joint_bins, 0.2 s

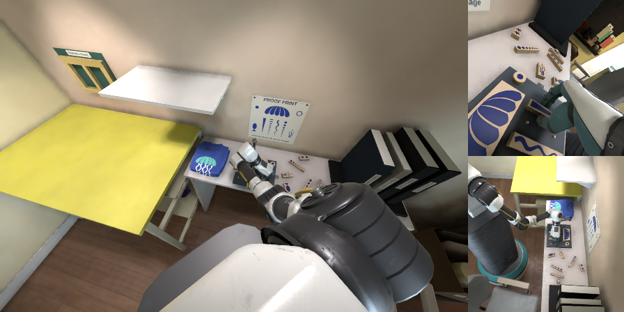R joints 18 15 56 -14 -101 133, 344 -455 33, -2 -2 -100, -77 -63 3, 21, tips 15 28 125, 23 64 125, 7 65 125, -10 43 56, -22 42 51. Torso joints 410. Base. Head -34 52. Camera 57 -47 806, 51 -35 -79, -57 -82 0

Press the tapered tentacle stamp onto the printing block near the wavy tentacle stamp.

125 130 141 129 118 125 79 128 123 128 128 132 128 128 133 128 128 128 130 128 127 129 128 128 128 128 128 128
